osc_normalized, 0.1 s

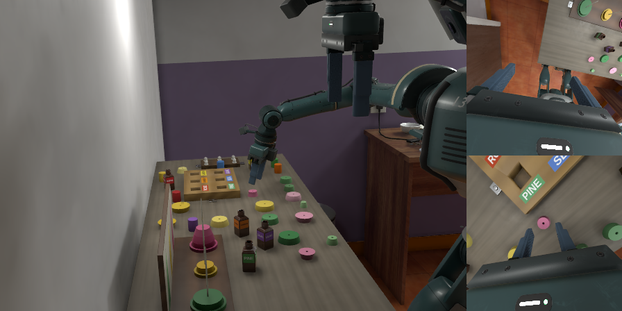R 432 -563 61, 22 -13 -97, -50 -87 0, 44. L 394 222 435, 0 0 -100, 0 -100 0, 110. Base. Camera 612 898 554, -7 -96 -27, -100 9 -4

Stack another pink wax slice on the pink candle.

[-0.001, -0.003, -0.004, 0.000, 0.000, 0.000, 0.19, 0.000, 0.000, 0.000, 0.000, 0.000, 0.000, -1.00, 0.000, 0.000, 0.000]
